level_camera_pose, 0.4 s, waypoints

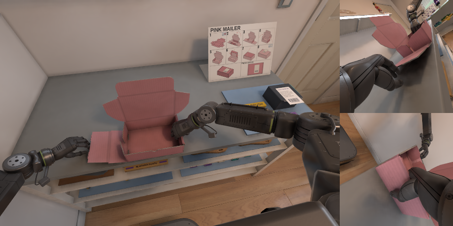R 42 605 364, -8 96 28, -93 2 -36, 3, tips 14 31 104, 17 48 105, 4 46 104, -10 44 102, -22 44 91. L -349 599 294, 36 86 35, -62 51 -60, 13, tips 12 -27 104, 18 -52 105, 3 -52 105, -11 -54 102, -23 -55 92. Base. Head -11 50. Camera 623, 0 77 64, 100 0 0
R511651341492596528407502464003t500500500i500500500m500500500r500500500l500500500 L413650324536586535438551440013t500500500i500500500m500500500r500500500l500500500 B500500500 E500500

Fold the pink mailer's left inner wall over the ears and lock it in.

R510652341492596528407502464000t499528486i499481491m500492496r501497499 L418646324536586535438550440026t500507500i500491500m500493500r500495500l500494500
